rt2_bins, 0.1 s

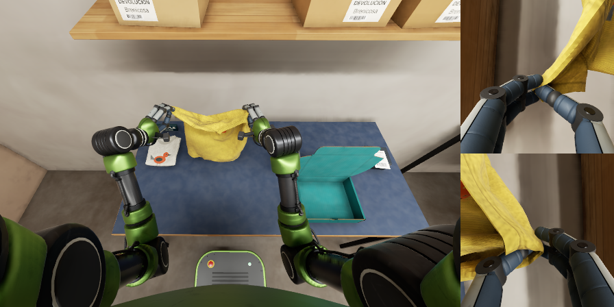R 598 -63 480, 94 34 -9, 9 2 100, 0, tips 0 -7 147, 12 6 148, -12 4 148. L 598 221 479, 90 -42 -6, -5 2 -100, 0, tips 0 6 143, 12 -2 146, -12 -3 146. Base. Head 0 58. Camera 102 1 980, 53 0 -85, 0 -100 0

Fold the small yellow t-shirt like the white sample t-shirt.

0 128 128 128 128 128 128 255 128 128 128 128 128 128 128 128 128 128 128 128 128 128 128 255 128 128 128 128 128 128 128 128 128 128 128 128 128 128
